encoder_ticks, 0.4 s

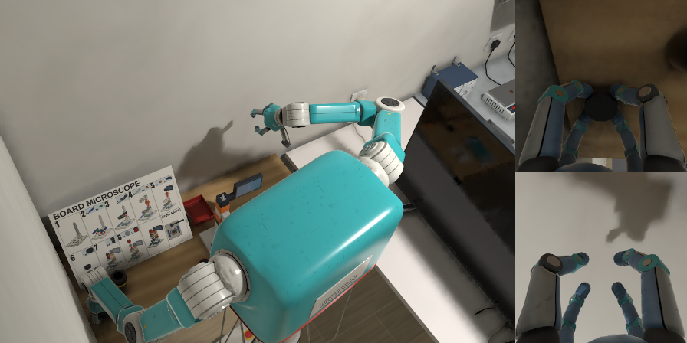R joints 37 63 -43 129 31 -78 30, 488 -285 1171, 71 0 -70, 56 60 57, 44, tips 0 -29 123, 29 0 123, 0 29 123, -29 0 123. L joints 16 22 -9 54 22 -67 123, 400 425 776, 2 6 -100, 56 -83 -4, 33, tips 0 23 123, 23 0 122, 0 -23 123, -24 0 123. Torso joints 674. Base. Camera -352 557 2414, 43 -44 -79, -64 -77 8
2471,2766,1557,3515,2398,1161,2385,44,0,-29,123,29,0,123,0,29,123,-29,0,123,2225,2296,1951,2663,2296,1282,3452,33,0,23,123,23,0,122,0,-23,123,-24,0,123,674,0,0,2048

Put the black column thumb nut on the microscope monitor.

2471,2766,1557,3516,2398,1160,2385,44,0,-29,124,29,0,123,0,29,123,-29,0,123,2212,2301,1953,2704,2295,1255,3461,18,0,8,115,2,0,113,0,-2,112,-2,0,112,674,0,0,2048
